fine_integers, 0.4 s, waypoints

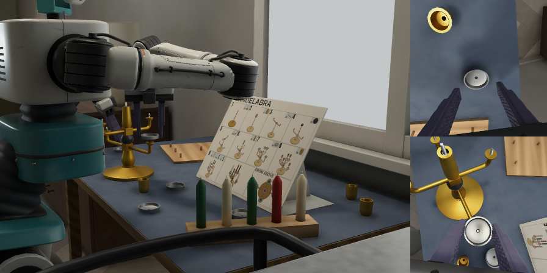R 347 77 148, 19 35 -92, 88 -47 0, 50. L 453 499 50, 38 -9 -92, 22 98 0, 69. Base. Camera -299 -1094 401, 57 80 -19, 81 -58 0
34708,7719,14826,-24697,-14922,-5184,4987,45279,49873,4982,3044,27218,-631,6894,0,0,0

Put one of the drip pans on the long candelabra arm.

34731,7730,13963,-24692,-14913,-5190,6887,45278,49869,4982,3045,27218,-631,6894,-4,0,2
